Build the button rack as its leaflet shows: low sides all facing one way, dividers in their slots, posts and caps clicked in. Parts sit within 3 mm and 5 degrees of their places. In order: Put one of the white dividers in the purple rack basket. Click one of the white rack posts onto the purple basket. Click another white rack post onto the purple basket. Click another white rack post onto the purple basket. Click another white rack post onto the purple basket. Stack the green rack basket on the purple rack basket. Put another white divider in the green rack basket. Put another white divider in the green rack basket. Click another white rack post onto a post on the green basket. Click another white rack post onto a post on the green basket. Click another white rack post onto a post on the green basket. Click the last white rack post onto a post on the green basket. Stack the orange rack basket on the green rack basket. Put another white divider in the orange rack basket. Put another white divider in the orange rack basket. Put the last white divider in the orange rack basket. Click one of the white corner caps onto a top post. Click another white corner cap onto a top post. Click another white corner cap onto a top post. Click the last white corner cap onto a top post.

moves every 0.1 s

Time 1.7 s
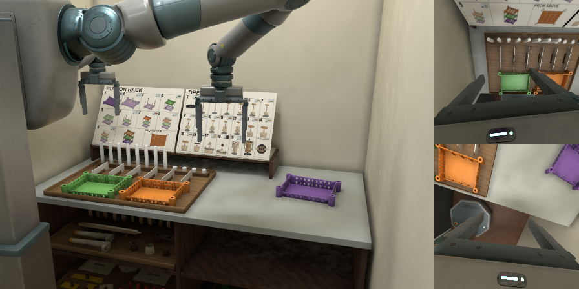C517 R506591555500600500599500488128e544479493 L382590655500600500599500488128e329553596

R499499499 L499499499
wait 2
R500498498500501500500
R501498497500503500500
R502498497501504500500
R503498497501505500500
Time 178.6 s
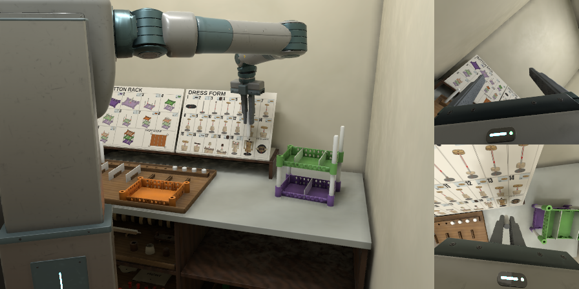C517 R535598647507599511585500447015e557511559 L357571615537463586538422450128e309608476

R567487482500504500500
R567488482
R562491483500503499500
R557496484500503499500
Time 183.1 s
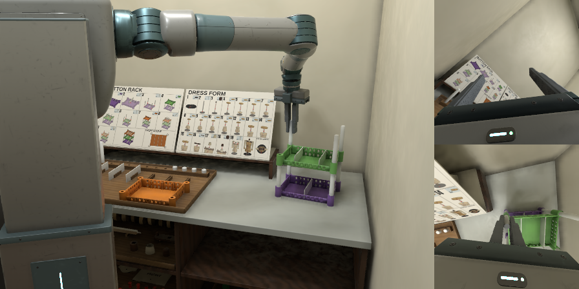C517 R576604636507599511581501441015e561508549 L357571615537463586538422450128e309608476

R499504499499500499515
hold
hold
hold
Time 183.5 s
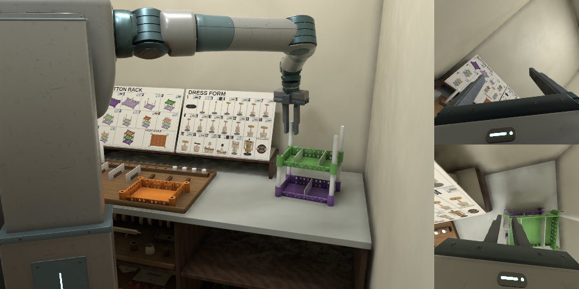C517 R576606637508599511581500441030e561509550 L357571615537463586538422450128e309608476

hold
hold
R499491498
R499481498
R499468499
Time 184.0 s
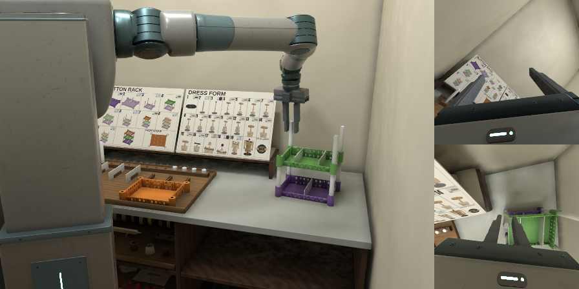C517 R576603636508599510581500441030e561508549 L357571615537463586538422450128e309608476

R496459500
R484459503501499500500
R467465507501497500500
R450481512501495500500
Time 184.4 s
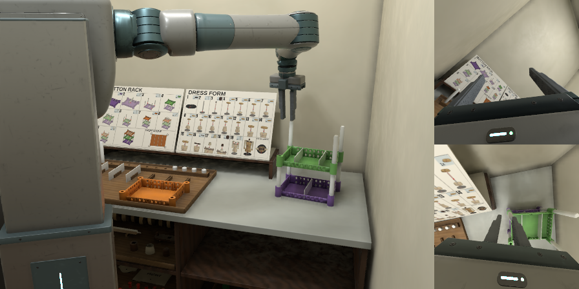C517 R572591637508599511581500442030e562506547 L357571615537463586538422450128e309608476

R439495515501494499500
R434505516501493499500
R432509516501493499500
R431509516501493500500
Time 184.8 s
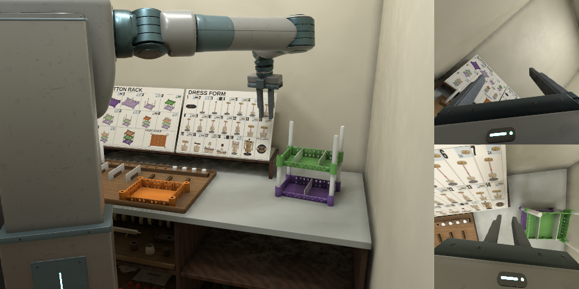C517 R552591643508599513585499448030e560508552 L357571615537463586538422450128e309608477

R431509516501493500500e490511530 Le500500500
R431509516501493500500
R431509517502493500500
R430510517501493500500
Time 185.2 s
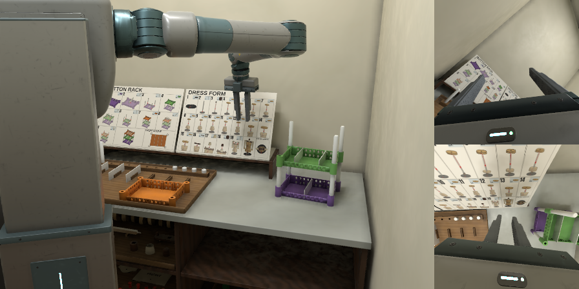C517 R526595649508599515590500456030e556512562 L357571615537463586538422450128e309608476

R431510517501494500500
R431509516501494500500
R431509516502494500500
R431509516502493500500e473513542
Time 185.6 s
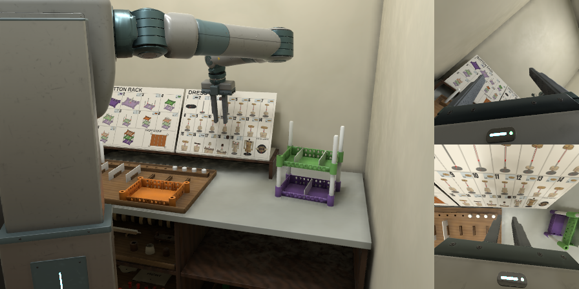C517 R503599655507598517592500462030e550517575 L357571615537463586538422450128e309608476

R431510516502493500500
R431509516502493499500
R432509516501493499500
R432509516501493500500
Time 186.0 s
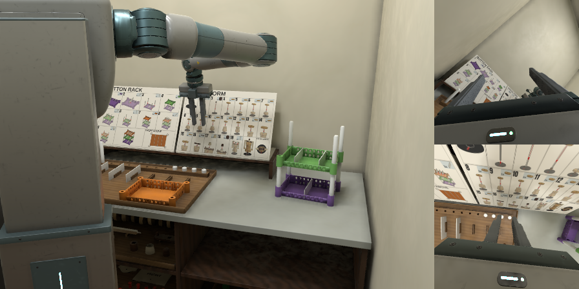C517 R483602659506598519595500469030e539521589 L357571615537463586538422450128e309608476

R432510516501493500500
R431510516502493500500
R431510516502494500500
R431509516502493500500
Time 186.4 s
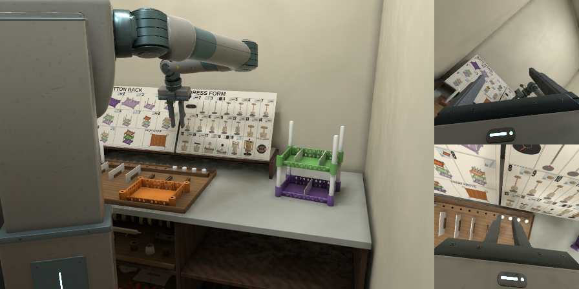C517 R458606666505598520597500477030e525527602 L357571615537463586538422450128e309608476

R431509516502494500500e448511535
R431509516502493500500
R432509516502493500500
R432509516502493500500
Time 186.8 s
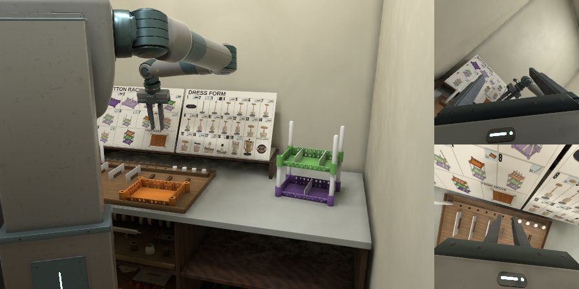C517 R435610671503597522599500485030e507531612 L357571615536463586538422450128e309608476

R432509516502493500500
R431509517502493500500
R431509517502493500500
R432509516502494500500
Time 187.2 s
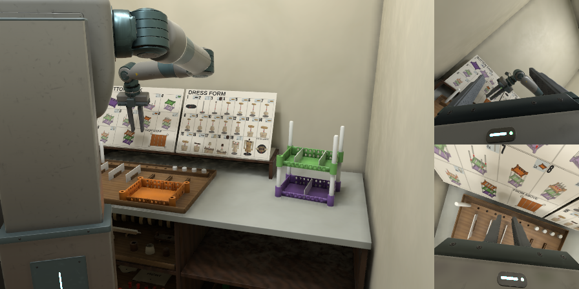C517 R412614677502597524600500493030e487534620 L357571615536463586538422450128e309608476

R432509516502494500500
R432509516503494500500
R432509516503493500500
R437510515502493501500
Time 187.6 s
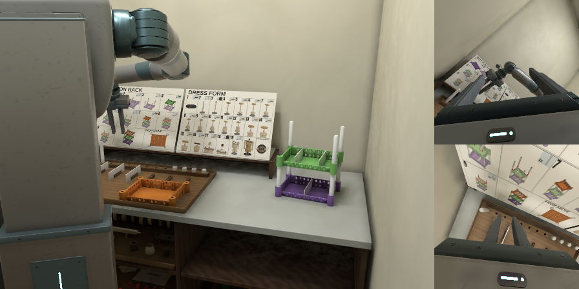C517 R389617682501597525600499500030e464536623 L357571615536463586538422450128e309608476

R443511514502494501500
R453512511502495501500
R462512509
R474510506502497500500
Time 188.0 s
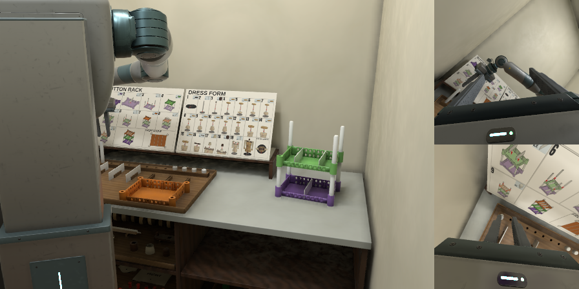C517 R373622686499596526600500505030e445538622 L357571615536463586538422450128e309608476

R483507504
hold
hold
R500499500
hold
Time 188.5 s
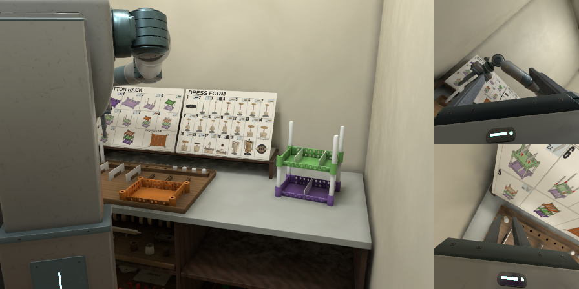C517 R370623687498596527600500507030e439539621 L357571615537463586538422450128e309608476

hold
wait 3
R503499499
hold
hold
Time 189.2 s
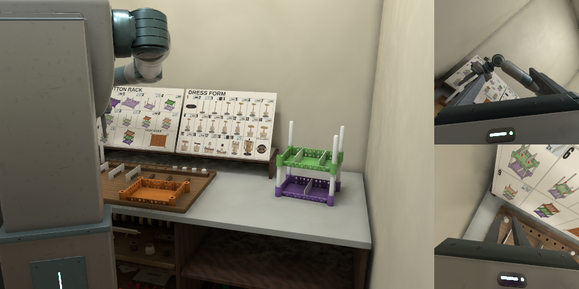C517 R370623687498596527600500507030e439539621 L357571615537463586538422450128e309608476

hold
hold
R501505499
R501512499
R501524499
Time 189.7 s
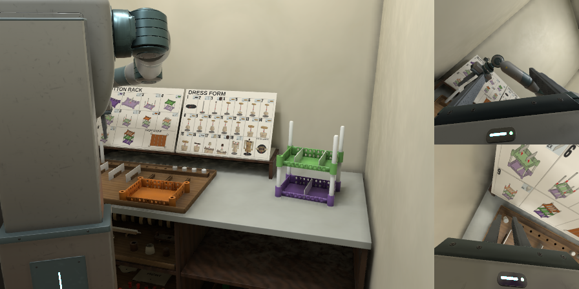C517 R370624687498596527600500507030e439540621 L357571615537463586538422450128e309608476

R501534499
R500537499
R501534499
R501523499
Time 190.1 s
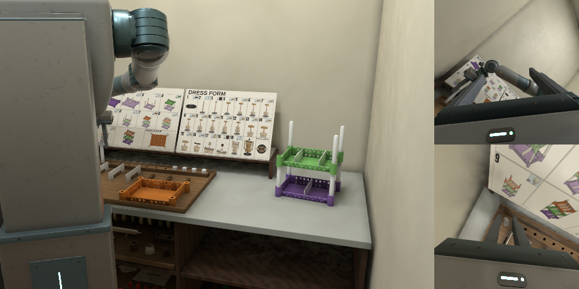C517 R370636687498596527600500507030e434546617 L357571615536463586538422450128e309608476

R501513499
hold
R501501499
hold
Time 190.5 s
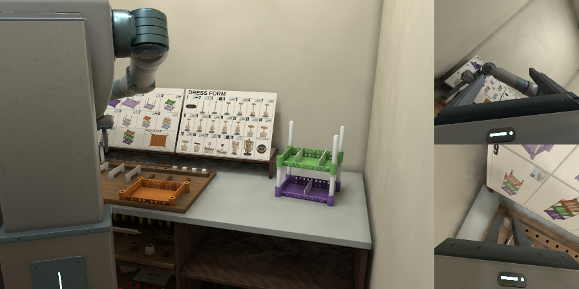C517 R370640687498596527600500507030e433548616 L357571615537463586538422450128e309608476

R501499499500500500470
hold
hold
hold
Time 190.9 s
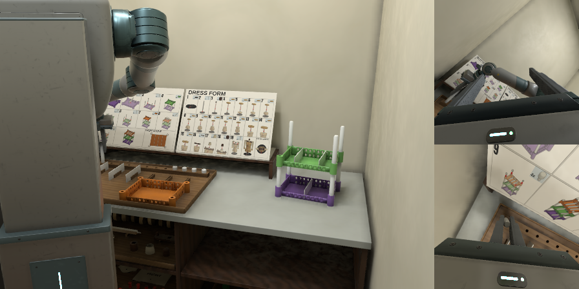C517 R370640688498596527600500507015e433548616 L357571615537463586538422450128e309608476

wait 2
R501491498
R501481498
R503468498
R509460496
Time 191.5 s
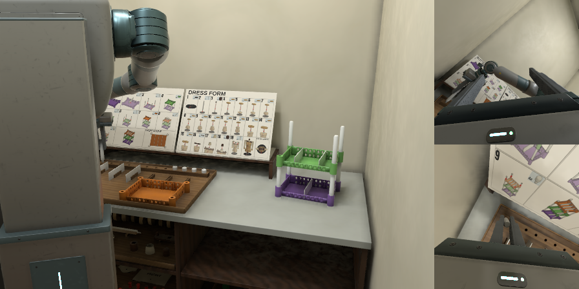C517 R370637687498596528600500507015e435545618 L357571615537463586538422450128e309608476

R525462488500502501500
R543468480e565489511
R558478473499503500500
R565483471499503500500
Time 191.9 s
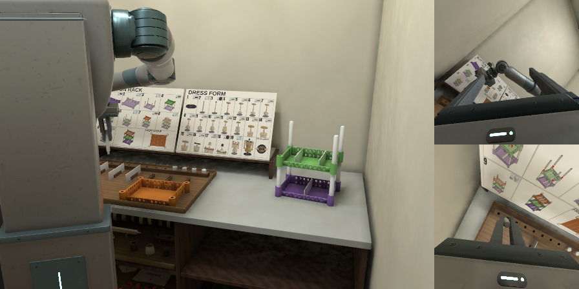C517 R381625683498596528600500505015e455541622 L357571615537463585538422450128e309608476

R567486470499504500500
R567487469499504500500
R566487469499504500500
R566487469499503500500
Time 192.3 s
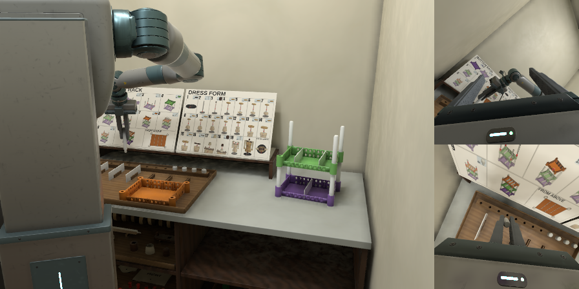C517 R403620673499596529600501501015e480538620 L357571615537463585538422450128e309608476

R566487469499504499500
R567488469498504499500
R566488469499504499500
R566488469499503500500
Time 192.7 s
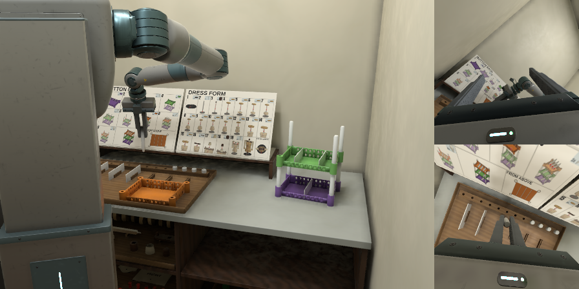C517 R425616664501596528600500496015e502534614 L357571615537463585538422450128e309608476

R566487469499503500500
R566487469499504500500
R565487469499504500500
R565487469499504499500
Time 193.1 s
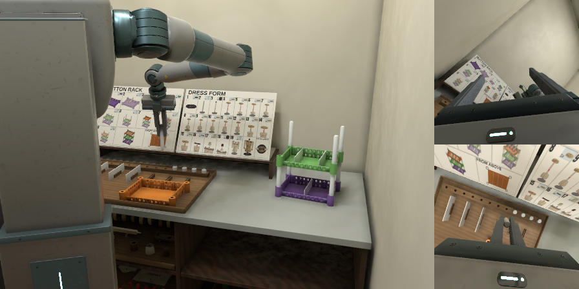C517 R447612654501596528600501492015e523530602 L357571615537463585538422450128e309608476

R565487469499503499500
R564487469499503500500
R564487470500503500500
R564486470500504500500
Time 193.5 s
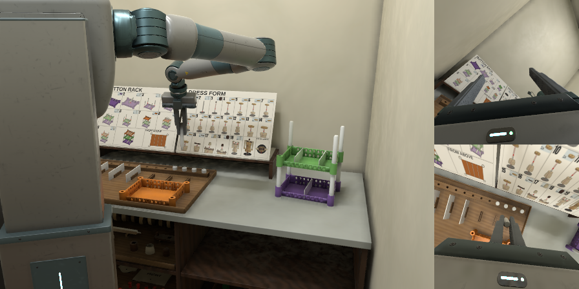C517 R469608644502596527599501489015e540524587 L357571615537463585538422450128e309608476

R564486470500504499500
R564486469500504499500
R564487469500503500500
R565487469500503500500
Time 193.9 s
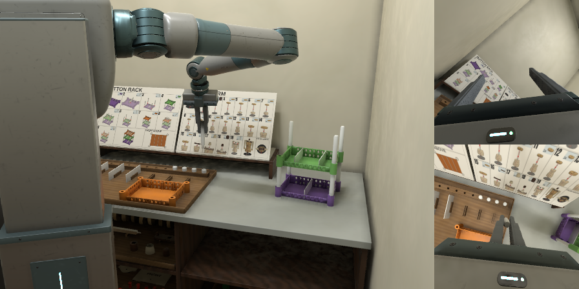C517 R491604635504596527599500485015e554516567 L357571615537463585538422450128e309608476

R564486470500504500500
R564486470499504500500
R564486470499504500500
R564487469499504499500e514475439
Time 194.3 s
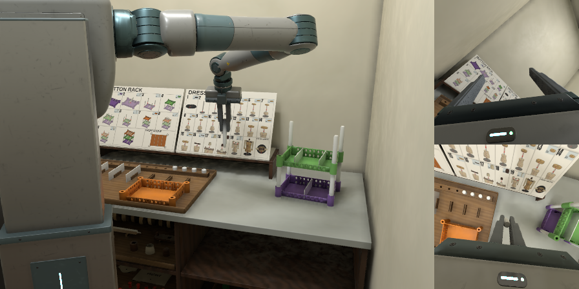C517 R513599625505596527598501481015e562507546 L357571615537463585538422450128e309608477

R564486469500504499500e510478439
R564486469
R564486470500503500500
R564487470500504500500
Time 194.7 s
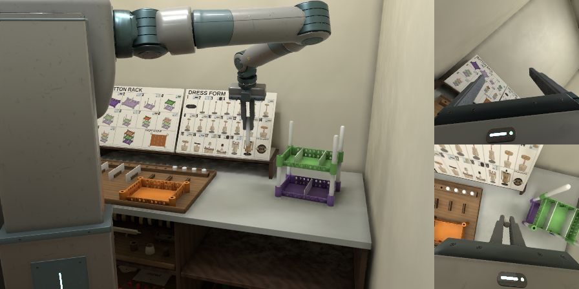C517 R535595616506596526597500477015e564500526 L357571615537463585538422450128e309608477

R560491472
R555496474500503499500e498489463
R546502478500503499500e498493474
R537507482
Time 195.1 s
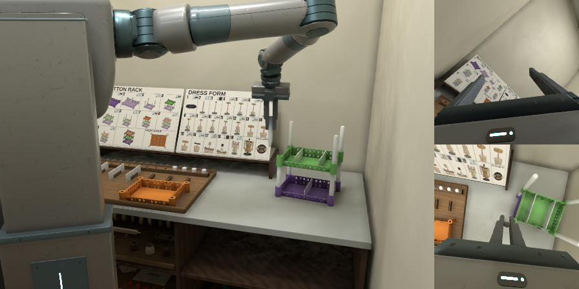C517 R552594608507596526597500474015e564495514 L357571615537463586538422450128e309608477

R526508486
R517507491
R509503494
R503500497
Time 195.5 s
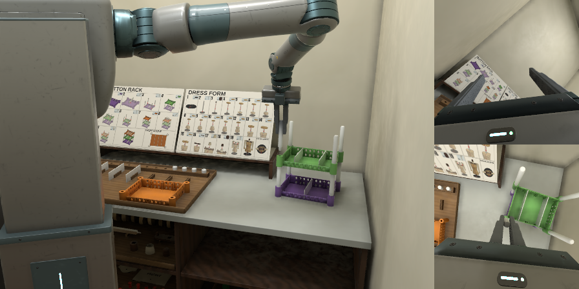C517 R561597604507596526596500472015e564494511 L357571615537463586538422450128e309608477

hold
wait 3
R498499499
hold
hold
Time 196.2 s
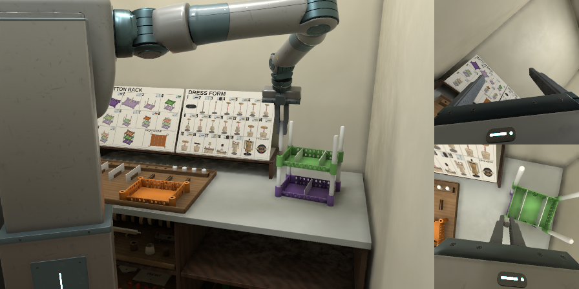C517 R561597604508596526596500472015e564494511 L357571615537463586538422450128e309608477

hold
hold
R498505499
R498511499
R499514499
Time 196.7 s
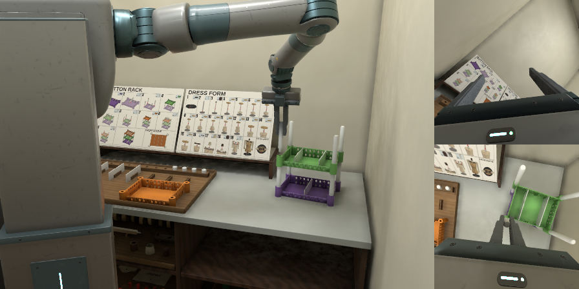C517 R561598604508596526596500472015e564494512 L357571615537463586538422450128e309608477

R499513499
R499513499
R499513498
R499514499
